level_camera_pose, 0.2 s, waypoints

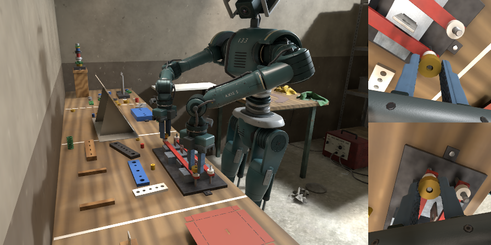R -78 412 1138, 1 100 0, 58 0 81, 27. L 42 413 825, 0 100 0, 71 0 -71, 29. Base. Camera 1344, 0 30 95, 100 -1 0
R481603535501600500558500581027 L510603456500600500571500429029 B500500500

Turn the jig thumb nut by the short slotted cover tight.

R480603535501600500589499545000 L511603456501600500527500404000
